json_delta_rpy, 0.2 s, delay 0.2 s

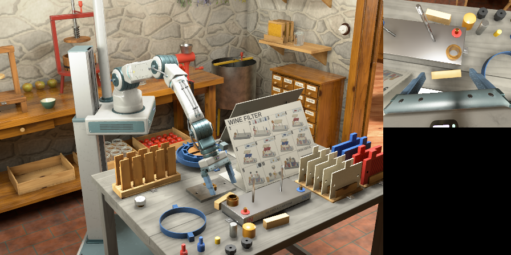R 508 -623 71, 34 -32 -88, -67 -74 1, 110. Base. Camera 453 -2073 882, -4 93 -37, 100 3 -2

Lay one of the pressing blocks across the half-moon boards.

{"arm": {"position": {"x": 1.3, "y": 0.3, "z": -22.3}}}
